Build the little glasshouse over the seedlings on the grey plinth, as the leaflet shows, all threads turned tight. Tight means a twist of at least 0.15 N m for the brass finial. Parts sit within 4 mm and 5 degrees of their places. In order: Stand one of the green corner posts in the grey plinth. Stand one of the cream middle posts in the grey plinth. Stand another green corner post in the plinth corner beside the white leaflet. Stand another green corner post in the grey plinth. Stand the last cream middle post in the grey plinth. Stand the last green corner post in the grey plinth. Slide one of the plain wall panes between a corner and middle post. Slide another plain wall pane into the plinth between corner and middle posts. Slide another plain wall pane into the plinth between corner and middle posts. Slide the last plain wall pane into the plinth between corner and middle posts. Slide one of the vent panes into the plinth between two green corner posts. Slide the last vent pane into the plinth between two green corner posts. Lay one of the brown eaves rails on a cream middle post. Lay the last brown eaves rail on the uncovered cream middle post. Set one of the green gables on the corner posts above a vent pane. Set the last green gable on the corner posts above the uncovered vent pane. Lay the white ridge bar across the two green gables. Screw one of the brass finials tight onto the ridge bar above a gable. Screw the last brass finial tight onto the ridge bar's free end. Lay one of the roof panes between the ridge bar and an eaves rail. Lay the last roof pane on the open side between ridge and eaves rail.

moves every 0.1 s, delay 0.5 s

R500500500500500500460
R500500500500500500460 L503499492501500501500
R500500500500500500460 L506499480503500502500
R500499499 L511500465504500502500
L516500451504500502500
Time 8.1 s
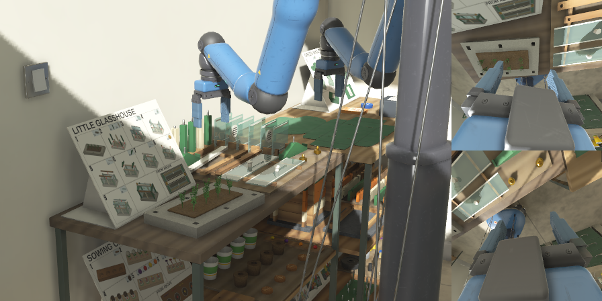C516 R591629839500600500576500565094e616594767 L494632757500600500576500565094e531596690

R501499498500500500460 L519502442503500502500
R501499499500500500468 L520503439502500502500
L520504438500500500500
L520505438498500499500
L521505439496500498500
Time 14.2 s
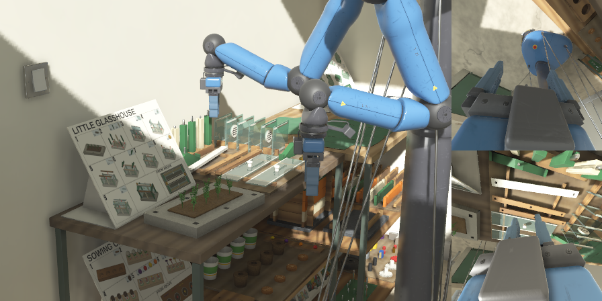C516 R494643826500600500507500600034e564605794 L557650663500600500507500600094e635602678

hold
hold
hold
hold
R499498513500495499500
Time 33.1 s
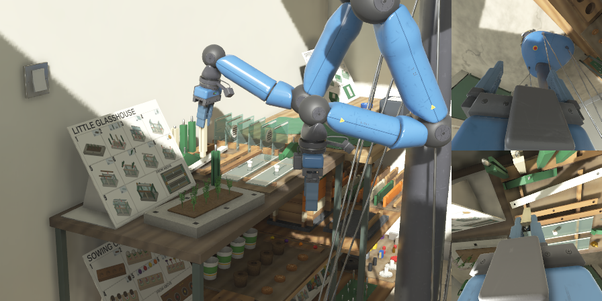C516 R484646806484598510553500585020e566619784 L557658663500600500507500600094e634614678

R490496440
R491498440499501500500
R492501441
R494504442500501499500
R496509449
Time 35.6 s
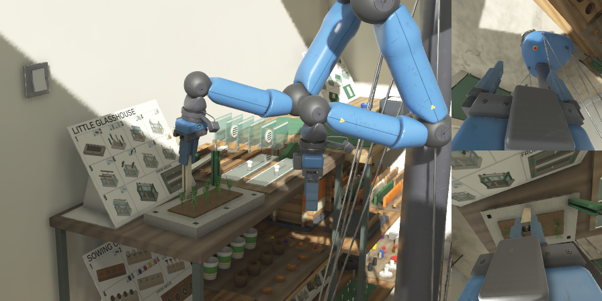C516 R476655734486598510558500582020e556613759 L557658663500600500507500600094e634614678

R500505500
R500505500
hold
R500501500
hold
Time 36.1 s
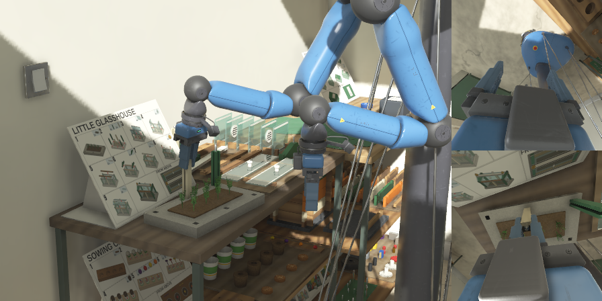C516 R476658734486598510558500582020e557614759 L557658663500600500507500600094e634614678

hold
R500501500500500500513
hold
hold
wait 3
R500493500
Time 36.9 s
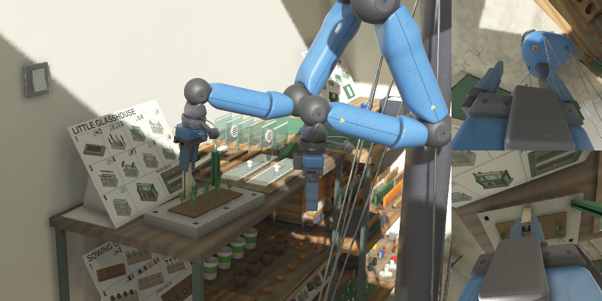C516 R476659734486598510558500582020e557614759 L557658663500600500507500600094e634614678

R500481500
R500471503500499500500
R500466509500496500500
R499468522501492501500
R498475540501487501500
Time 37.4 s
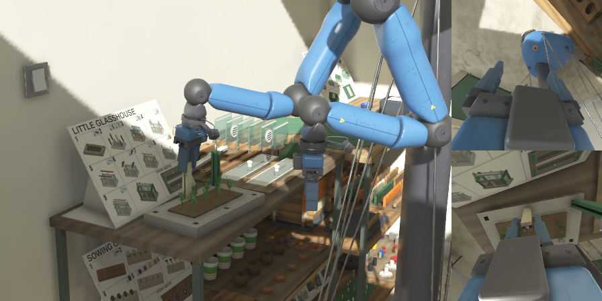C516 R476660734486598510558500582033e557614759 L557658663500600500507500600094e634614678

R499483553501483501500
R499490559501479502500
R498494561501476502500
R498497560501474502500
R498498559501473503500
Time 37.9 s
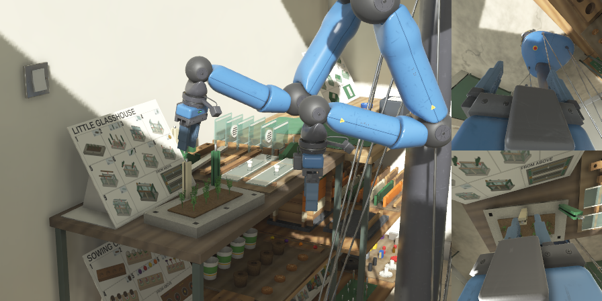C516 R476644741483598509550500587033e556613761 L557658663500600500507500600094e634614678

R499499559501472503500
R499500560500470503500
R499501560500470503500
R499501559500470503500
R500502559499471503500
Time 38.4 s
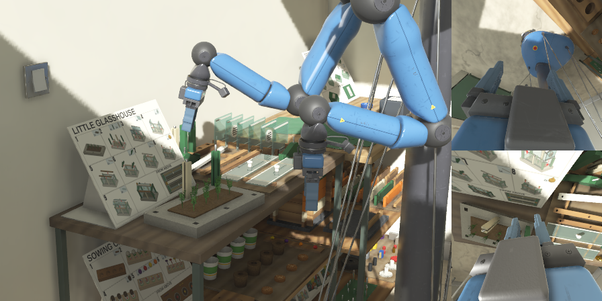C516 R475639774477597501508501600033e560617774 L557658663500600500507500600094e634614678

R500502559499472503500
R500502559499474502500
R500503559499476502500
R500505559499478502500
R500507555500482502500
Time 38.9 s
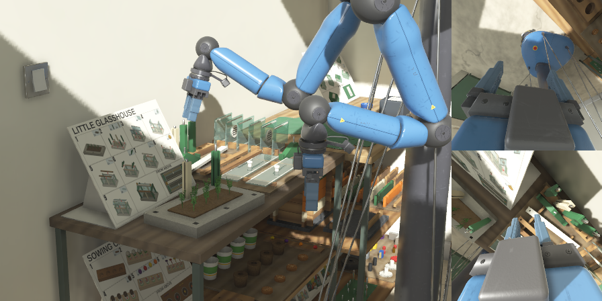C516 R474640810475596484449501586033e558614793 L557658663500600500507500600094e634614678

R501509547500486501500
R501513533500491500500
R500515515501496500500
R499513504
hold
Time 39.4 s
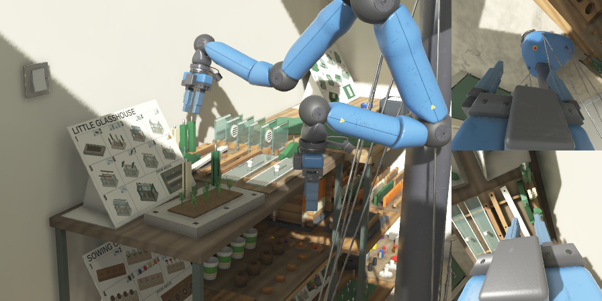C516 R474642840481594472419501558033e550605809 L557658663500600500507500600094e634614678

R500501499
hold
hold
R499507500500502501500
R499514501499505501500
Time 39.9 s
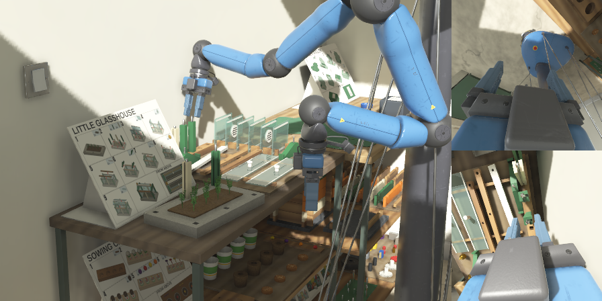C516 R474649852484594470413500549033e546596819 L557658663500600500507500600094e634614678

R500518500
R500518500
R500514500
R500508500
R500504500
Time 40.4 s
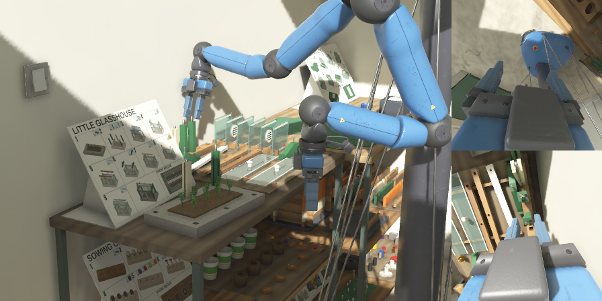C516 R474651852482594470414499551033e546597819 L557658663500600500507500600094e634614678

hold
hold
R500499500501500500468
hold
hold
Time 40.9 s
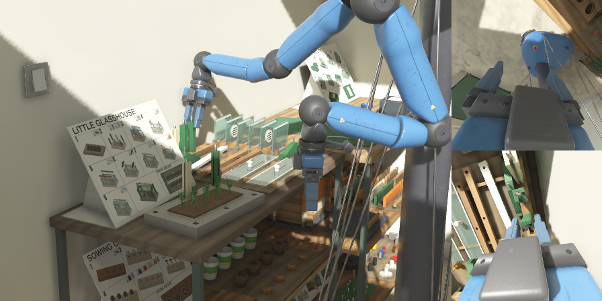C516 R474659852481594470415500553033e547597819 L557658663500600500507500600094e634614678

hold
hold
hold
R500499500
R500494500
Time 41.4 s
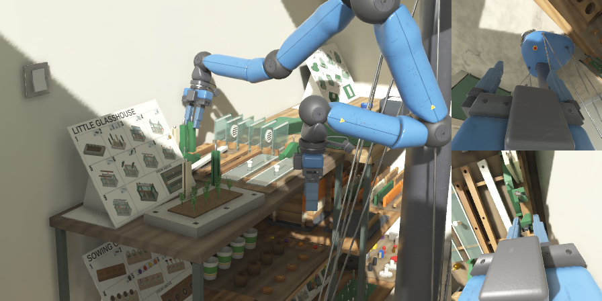C516 R474659852481594471415499553020e547597819 L557658663500600500507500600094e634614678

R500489500
R500484500
R500481500
R500485500
R501491500
R500496500
hold
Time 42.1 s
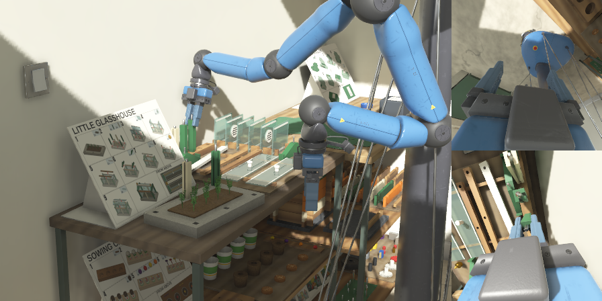C516 R474656852482594471415500553020e547597819 L557658663500600500507500600094e634614678

hold
R504489495500502500500
R509478486500505500500
R513476470500508500500
R515478454499510500500
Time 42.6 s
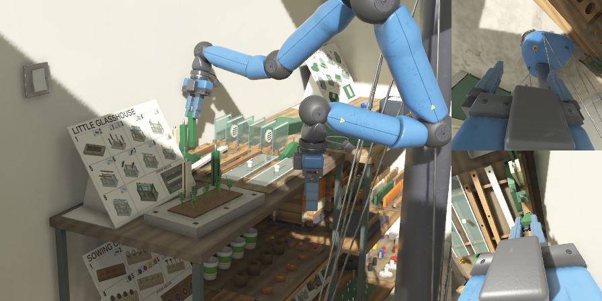C516 R474650852481594471415499553020e547597819 L557658663500600500507500600094e634614678

R512481444499514501500
R507484439500517502500
R501486437500518501500
R497487437499519500500
R494488437498520499500
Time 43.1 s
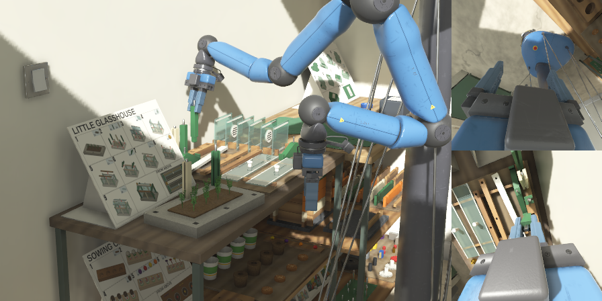C516 R477643845479594473419499559020e551604813 L557658663500600500507500600094e634614678

R492490437498521498500
R489491438498521498500
R487492439499522499500
R486494439499523500500
R486495439499523500500
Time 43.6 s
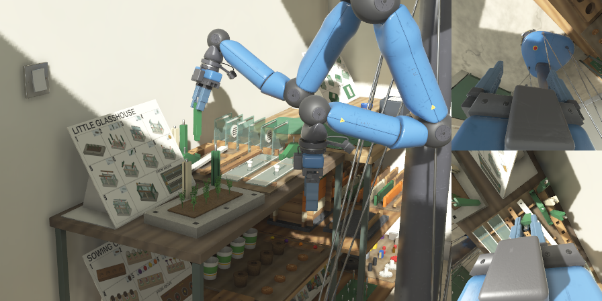C516 R480633813470594482442497581020e562616794 L557658663500600500507500600094e634614678

R485497439499523500500
R484499439500523500500
R483502439500522500500
R483504440499521500500
R483507441499520500500
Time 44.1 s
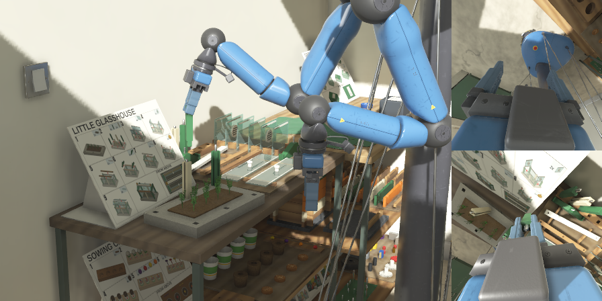C516 R474629779467594494480499598020e560617779 L557658663500600500507500600094e634614678

R483511441499519500500
R483516442499517501500
R484521444500516501500
R487527451500513500500
R490532458499510500500
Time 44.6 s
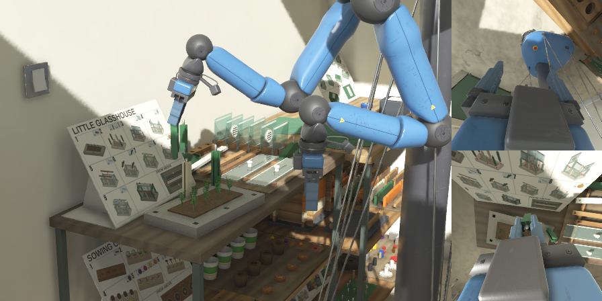C516 R465629745467594508523500597020e552611762 L557658663500600500507500600094e634614678

R494531473498506501500
R498526488499503501500
R500516498
R500505501
hold
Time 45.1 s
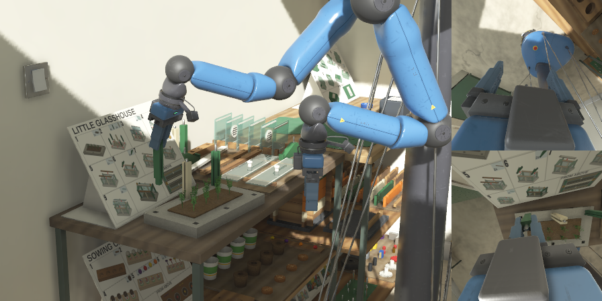C516 R456640714472594519552499585020e541597743 L557658663500600500507500600094e634614678

hold
hold
hold
R500501500
R501502500
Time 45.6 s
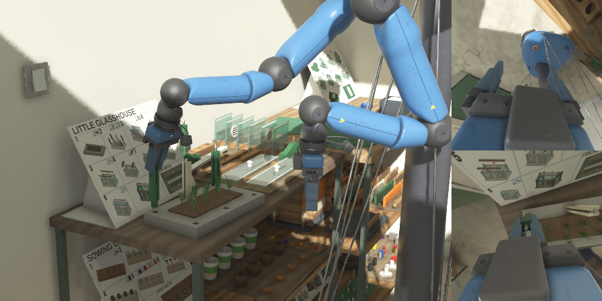C516 R455651706472594520558500582020e538591738 L557658663500600500507500600094e634614678

R502503500
R502504500
R501505500
R500505500
R500505500
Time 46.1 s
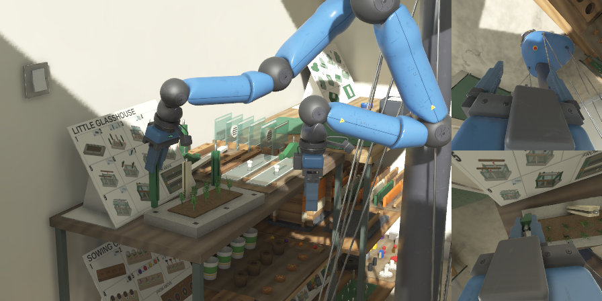C516 R455651706472594520558500582020e538591738 L557658663500600500507500600094e634614678

R500504500
R500504500
R500504500
R500505500
R500505500
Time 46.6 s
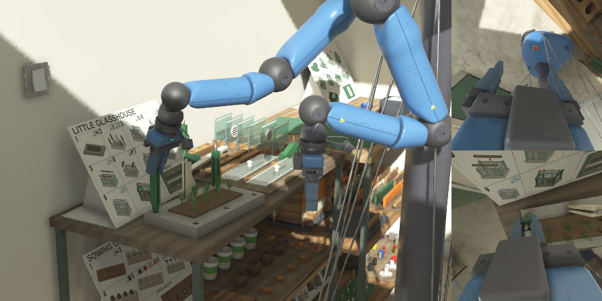C516 R456654706472594520557500582020e539591738 L557658663500600500507500600094e634614678

R500505500
R500505500
R500504500
R500504500
R500504500
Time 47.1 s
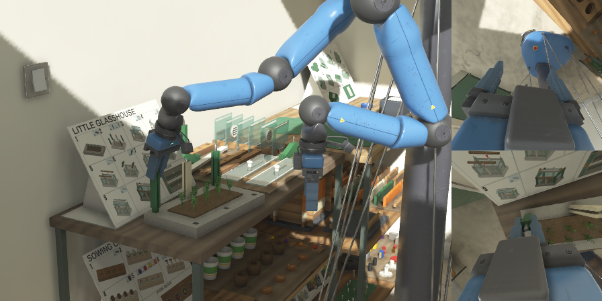C516 R456656706472594520557500582020e538591738 L557658663500600500507500600094e634614678

R500502500
hold
hold
hold
R500501500500500500513
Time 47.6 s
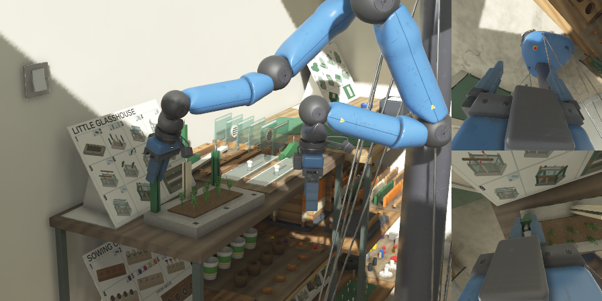C516 R456659706472594520558500582020e538590737 L557658663500600500507500600094e634614678

hold
hold
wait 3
R500499500
R501489500
R500476500
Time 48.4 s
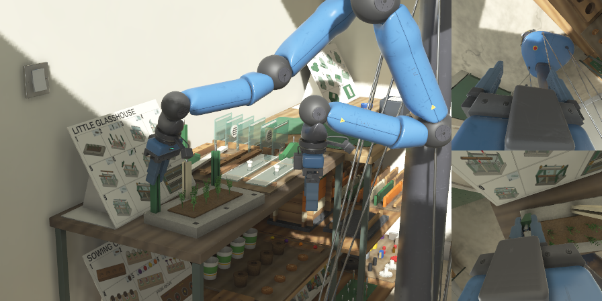C516 R456660706472594520558500582026e538590737 L557658663500600500507500600094e634614678

R500466504
R500460510
R503468526
R505480543
R508492555500499499500
R511499561
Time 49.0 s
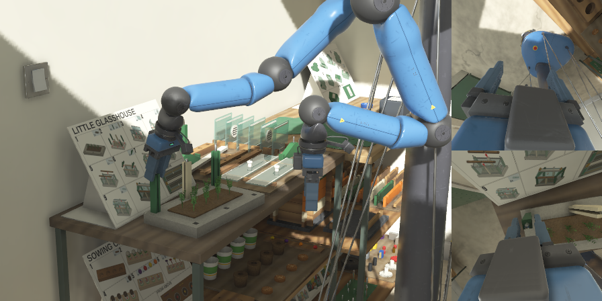C516 R456655706472594520557500582033e539591738 L557658663500600500507500600094e634614678

R512503563501499500500
R512504563501499500500
R513504563500499500500
R512503562500499500500
R511503562501498500500
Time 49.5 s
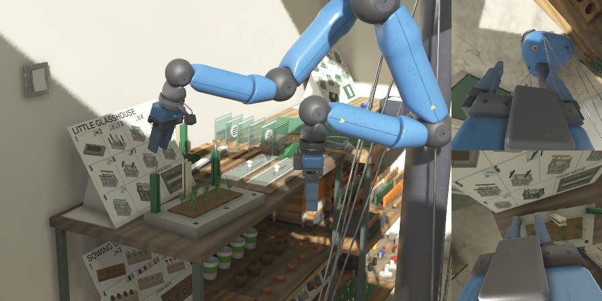C516 R458640723472594519557500582033e543601748 L557658663500600500507500600094e634614678

R511503562
R510502563501499499500
R508501563500498499500
R507501562500498500500
R506501562
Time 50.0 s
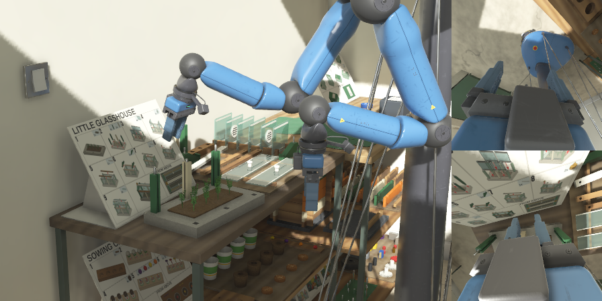C516 R464642757471594518555501584033e554613766 L557658663500600500507500600094e634614678

R504500563501499500500
R502500563501498500500
R499500562
R497501562
R495503555500499500500
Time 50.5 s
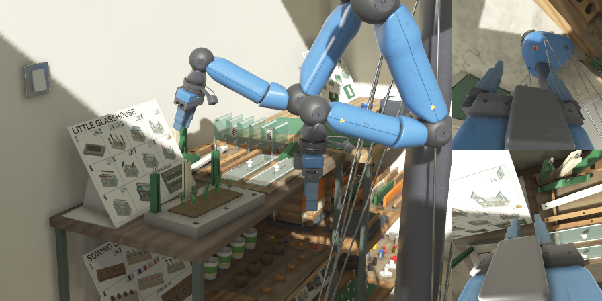C516 R469643795471594517551501586033e561617781 L557658663500600500507500600094e634614678

R494506545
R495510529
R497513512
R499509502
R500503500
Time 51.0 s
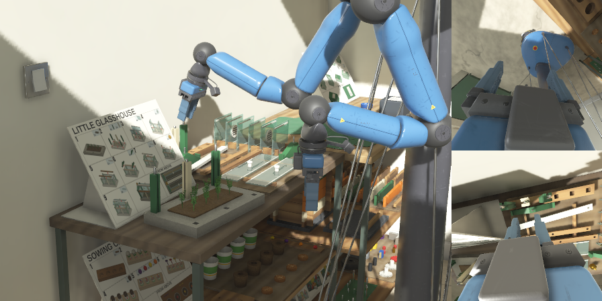C516 R469644827471594517549500587033e558615792 L557658663500600500507500600094e634614678

hold
R500500500
hold
R500506499501501500500
R500512499501503501500
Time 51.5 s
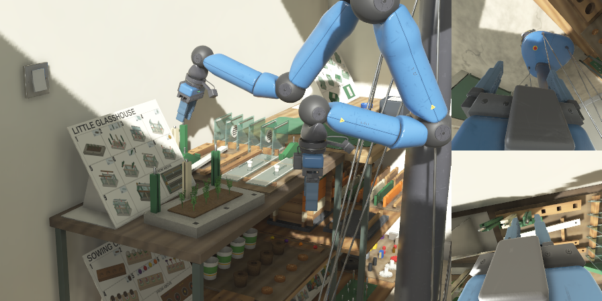C516 R467649841470594516548500587033e555612798 L557658663500600500507500600094e634614678

R500517499
R500518500
R501515500
R501510500
hold
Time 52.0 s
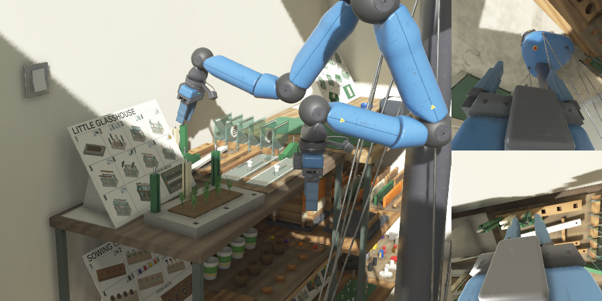C516 R467651841471594517550500587033e555612797 L557658663500600500507500600094e634614678

hold
R500499500500500500468
hold
hold
R500500500
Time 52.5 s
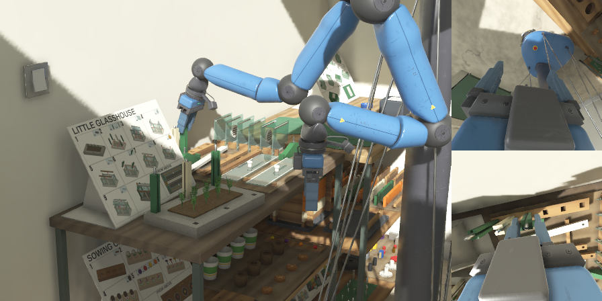C516 R467659840470594518551500586033e557613796 L557658663500600500507500600094e634614678

hold
hold
hold
R500496500
R500490500
R500484500
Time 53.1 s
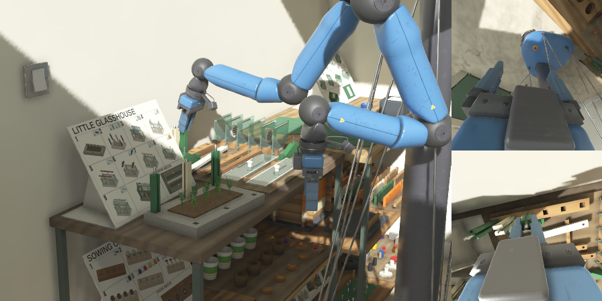C516 R467659841470594518551500586020e557613796 L557658663500600500507500600094e634614678

R500481500
R500484499
R500490500
R500495500
hold
hold
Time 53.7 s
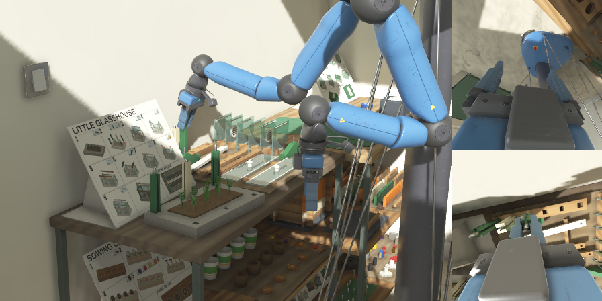C516 R467655841470594518551500586020e556613797 L557658663500600500507500600094e634614678

R506490494500497500500
R514480486500494500500
R526479473500489500500
R536483460500484500500
R541488452500480500500
